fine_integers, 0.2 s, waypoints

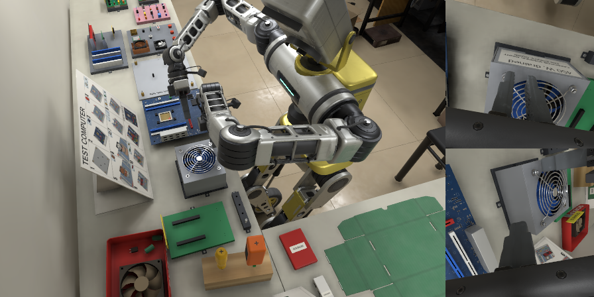R 349 -218 143, 7 70 -71, 7 70 71, 0. L 301 -90 123, 1 5 -100, 10 99 6, 16. Base. Camera 536 562 996, -23 -56 -80, -92 39 -1
34895,-21839,14302,1503,28621,11887,0,30061,-8988,12282,1627,31283,869,1572,0,0,0

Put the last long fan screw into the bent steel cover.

34906,-21792,14318,1507,28628,11875,0,30301,-4377,12343,1630,31344,613,1572,3,6,4
